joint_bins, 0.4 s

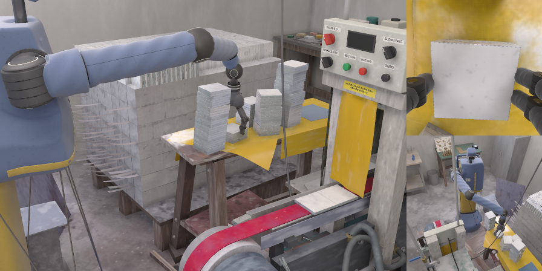R joints 97 -10 -114 56 -73 20 39, 875 235 876, -1 1 -100, -47 88 1, 94, tips 0 -60 176, 15 57 178, -15 57 178. Torso joints 683. Base. Camera 221 -1607 1655, 25 89 -39, 96 -27 -1

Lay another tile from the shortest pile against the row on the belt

134 129 129 131 126 131 129 133 128 128 128 128 128 128 128 128 128 129 128 128 128
